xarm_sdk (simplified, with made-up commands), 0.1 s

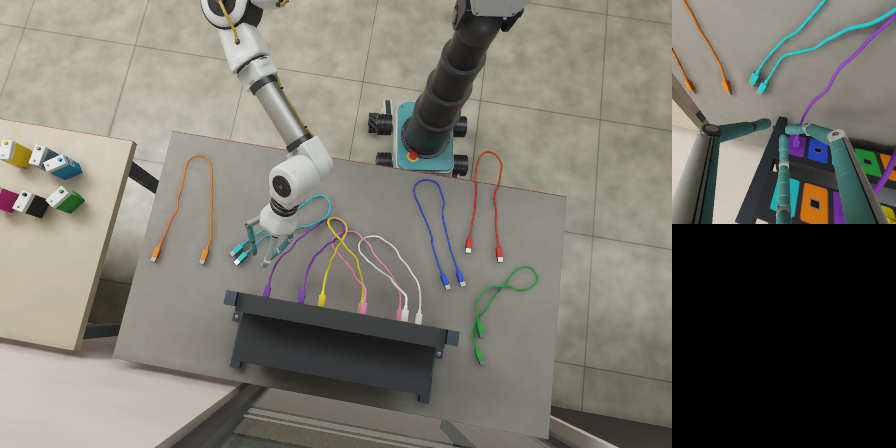R 585 -518 118, 46 -31 -83, 57 82 2, 19, tips 0 -29 200, 8 4 200, -8 4 200. Base. Camera 713 -332 1218, -20 -1 -98, -3 100 0
arm.set_servo_cartesian([585.4, -517.9, 118.2, 178.9, 33.8, 144.7])
arm.set_gripper_position(91)
arm.move_thumb(0.0, -29.4, 200.0)
arm.move_index(8.0, 4.3, 199.8)
arm.move_middle(-7.6, 4.3, 199.7)
base.move(0.0, 0.0, 0.0)

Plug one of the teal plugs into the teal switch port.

arm.set_servo_cartesian([574.9, -566.6, 70.4, 178.5, 33.4, 137.9])
arm.set_gripper_position(90)
arm.move_thumb(0.0, -29.8, 200.0)
arm.move_index(7.1, 3.8, 199.8)
arm.move_middle(-6.9, 4.6, 199.8)
base.move(0.0, -0.1, 0.0)
